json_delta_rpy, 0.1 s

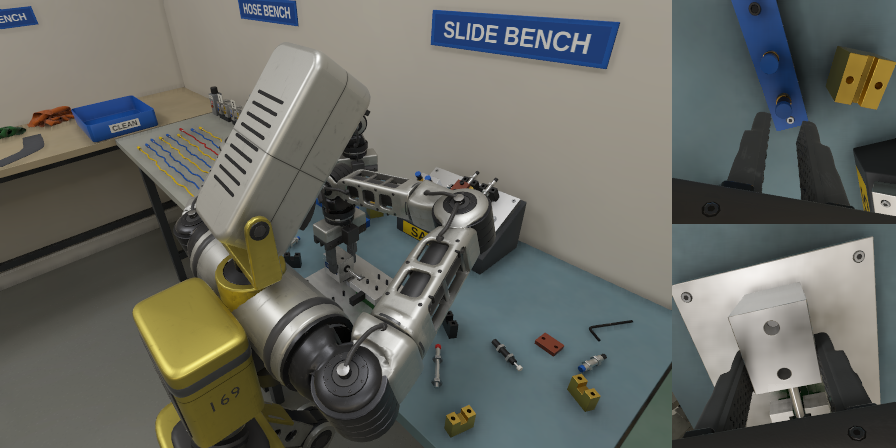R 307 131 63, 0 0 -100, 100 1 0, 45. L 495 299 96, 0 0 -100, 88 -48 0, 22. Base. Camera -136 -461 659, 49 67 -55, 78 -62 -6

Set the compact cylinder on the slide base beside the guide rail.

{"right": {"position": {"x": -0.8, "y": 0.1, "z": -0.4}, "grip": 0.31}}
